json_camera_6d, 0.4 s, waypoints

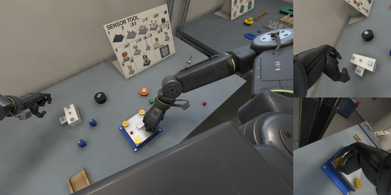R 36 127 535, 0 54 84, -63 65 -42, 21, tips 10 24 104, 23 57 106, 2 57 105, -10 50 102, -24 51 92. L -407 45 505, 0 54 84, -1 84 -54, 20, tips 14 -17 90, 14 -62 92, 5 -36 62, -8 -34 55, -18 -32 50. Base. Head -23 57. Camera 581, 0 -54 -84
{"right": {"position": [0.036, 0.127, 0.535], "rotation": [0.774, 0.530, -0.346, -0.633, 0.651, -0.418], "gripper": 0.021, "thumb": [0.010, 0.024, 0.104], "index": [0.023, 0.057, 0.106], "middle": [0.002, 0.057, 0.105], "ring": [-0.010, 0.050, 0.102], "little": [-0.024, 0.051, 0.092]}, "left": {"position": [-0.407, 0.045, 0.505], "rotation": [1.000, 0.012, -0.007, -0.013, 0.842, -0.540], "gripper": 0.020, "thumb": [0.014, -0.017, 0.090], "index": [0.014, -0.062, 0.092], "middle": [0.005, -0.036, 0.062], "ring": [-0.008, -0.034, 0.055], "little": [-0.018, -0.032, 0.050]}, "base": [0.000, 0.000, 0.000], "head": [-0.399, 0.998]}

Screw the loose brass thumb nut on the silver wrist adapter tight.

{"right": {"position": [0.036, 0.129, 0.534], "rotation": [0.774, 0.530, -0.346, -0.633, 0.649, -0.422], "gripper": 0.035, "thumb": [0.012, 0.014, 0.104], "index": [0.020, 0.062, 0.106], "middle": [0.002, 0.063, 0.105], "ring": [-0.010, 0.062, 0.102], "little": [-0.023, 0.063, 0.092]}, "left": {"position": [-0.407, 0.045, 0.505], "rotation": [1.000, 0.007, -0.003, -0.008, 0.841, -0.541], "gripper": 0.020, "thumb": [0.014, -0.016, 0.091], "index": [0.015, -0.062, 0.091], "middle": [0.005, -0.036, 0.062], "ring": [-0.009, -0.034, 0.055], "little": [-0.017, -0.032, 0.049]}, "base": [0.000, 0.000, -0.001], "head": [-0.398, 0.998]}
